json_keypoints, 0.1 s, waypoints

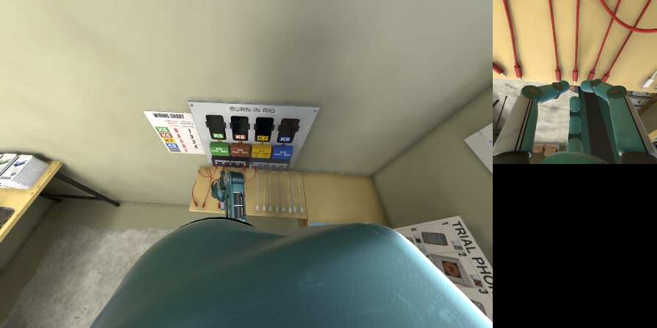R 389 -79 59, -14 8 -99, -83 -55 8, 23, tips 0 -20 153, 17 10 153, -17 10 153. Base. Head -30 57. Camera 91 -34 855, 47 -27 -84, -49 -87 0
{"arm": {"points": [406.3, -87.6, 177.7, 407.2, -66.6, 57.6, 371.3, -90.5, 60.9], "thumb": [0.0, -19.5, 152.6], "index": [17.4, 10.1, 152.5], "middle": [-17.4, 10.1, 152.8]}, "base": [0.0, 0.0, 0.000], "head": [-0.516, 1.001]}

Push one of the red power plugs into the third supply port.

{"arm": {"points": [407.8, -88.6, 161.1, 408.8, -68.6, 40.9, 373.2, -92.8, 44.3], "index": [18.2, 10.3, 152.8], "middle": [-17.3, 10.1, 152.8]}, "head": [-0.504, 0.998]}
